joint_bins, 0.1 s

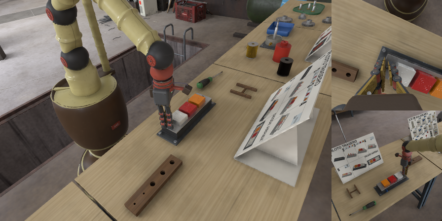R joints 2 12 28 86 0 54 154, 611 -24 64, 0 0 -100, -40 92 0, 7. Torso joints 73. Base. Camera 1005 -461 628, -51 56 -65, 78 62 -8

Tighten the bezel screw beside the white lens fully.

128 128 128 128 128 128 138 0 128 128 128 128
